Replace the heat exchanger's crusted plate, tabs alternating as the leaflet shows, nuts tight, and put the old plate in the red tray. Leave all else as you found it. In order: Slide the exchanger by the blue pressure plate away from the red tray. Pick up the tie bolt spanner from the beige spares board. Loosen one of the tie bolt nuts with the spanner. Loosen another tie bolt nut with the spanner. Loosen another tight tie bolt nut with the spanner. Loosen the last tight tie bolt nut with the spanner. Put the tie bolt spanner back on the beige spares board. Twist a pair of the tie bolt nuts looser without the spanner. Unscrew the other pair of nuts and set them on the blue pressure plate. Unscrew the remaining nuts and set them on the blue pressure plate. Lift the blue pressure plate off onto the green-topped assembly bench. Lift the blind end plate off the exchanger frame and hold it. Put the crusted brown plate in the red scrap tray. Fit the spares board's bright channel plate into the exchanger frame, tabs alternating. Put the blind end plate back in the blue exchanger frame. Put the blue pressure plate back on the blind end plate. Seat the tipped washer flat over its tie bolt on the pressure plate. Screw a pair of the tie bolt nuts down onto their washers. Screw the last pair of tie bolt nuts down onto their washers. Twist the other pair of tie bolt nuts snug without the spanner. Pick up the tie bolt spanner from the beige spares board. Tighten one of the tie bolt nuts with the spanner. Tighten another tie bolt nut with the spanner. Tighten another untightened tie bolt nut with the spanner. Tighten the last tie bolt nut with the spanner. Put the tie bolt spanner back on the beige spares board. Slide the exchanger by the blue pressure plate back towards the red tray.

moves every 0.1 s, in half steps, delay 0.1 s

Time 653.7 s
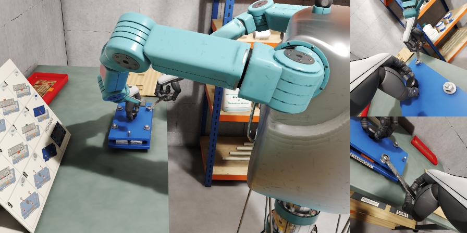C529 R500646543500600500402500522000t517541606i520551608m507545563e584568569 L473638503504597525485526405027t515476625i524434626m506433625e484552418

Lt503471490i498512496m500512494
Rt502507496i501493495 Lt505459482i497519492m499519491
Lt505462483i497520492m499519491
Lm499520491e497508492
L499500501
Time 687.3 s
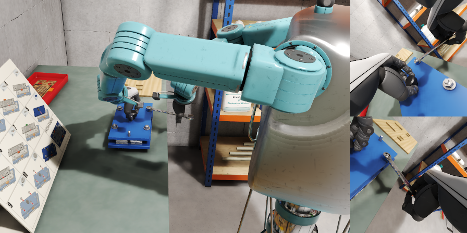C529 R511647507500600501506499600000t517542606i519554610m507544567e553583536 L472639503505597525482525405019t517470623i525435625m504437624e484556417

R487504485500510500500
R488502486499508501500
hold
hold
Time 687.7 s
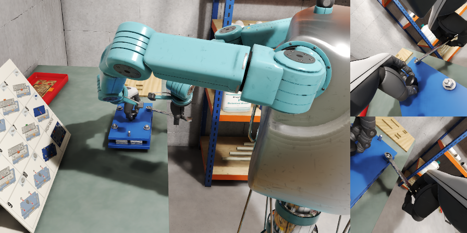C529 R510647505500600500512500599000t517542606i519554610m507544567e551583533 L472639503505597525482525405019t517470623i525435625m504437624e484556417

hold
R488504492500506500500
R485504486500514500500e485496472
R483502484500518500500e483494468
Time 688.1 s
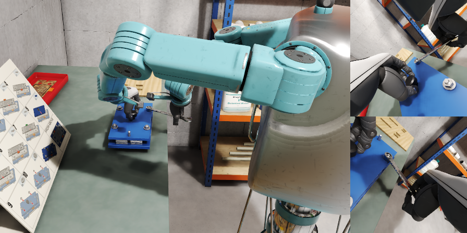C529 R509647503500600501517500598000t517542606i519554610m507544567e550583531 L472639503505597525482525405019t517470623i525435625m504437624e484556417

R483502484500518500500
R486504489
hold
hold
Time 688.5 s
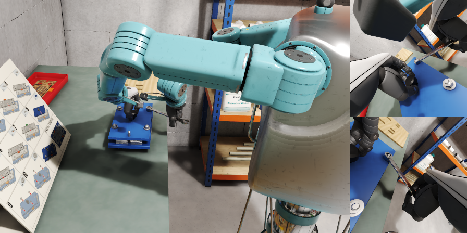C529 R508647501500600501526499597000t517542606i519554610m507544567e548583527 L472639503505597525482525405019t517470623i525435625m504437624e484556417

R500502508500490500500 L502534507
R506502517499480499500 L503532506
R509502525499474499500 L503526503
R509502528500474500500 L503520500
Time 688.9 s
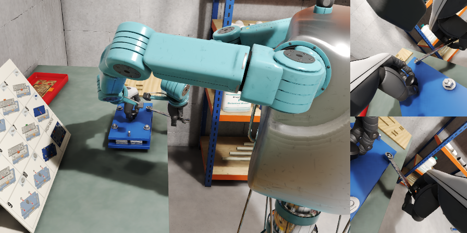C529 R509647504500600500515500599000t517541606i519552609m507544567e550583532 L472639503505597525482525405019t517470623i525435625m504437624e484556417

R511502529500476500500i501497497 L503512500
R511502527500478500500t501504498i501495496 L501506501
R505500518500486500500t501507496i501492495m500500499 L501504501
Rm500500497
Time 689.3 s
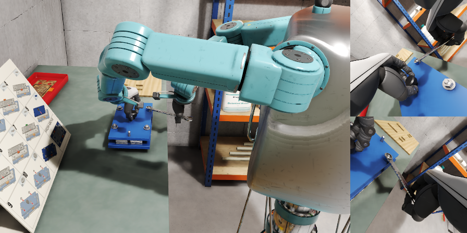C529 R511647509500600500500500600000t517541606i519551608m507544567e553581539 L472639503505597525482526405020t516470623i525435625m504437624e483556416

hold
Rm500500497
Rm500501498
L501502501t501480494i498510497m501509497
Rm500501499 L501498501t500499500i500501500m500501500
